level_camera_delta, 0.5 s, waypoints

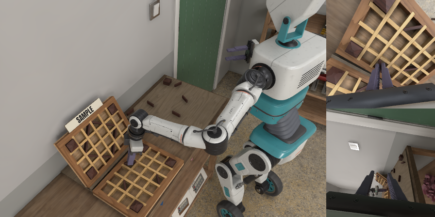R 368 875 1386, -97 0 -24, 0 100 0, 45. L -147 1024 759, -21 98 -4, 20 0 -98, 8. Base. Camera 1070, 0 68 73, 100 0 0

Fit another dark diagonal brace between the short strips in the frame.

R500500500 L501499500499500500492 B500500500
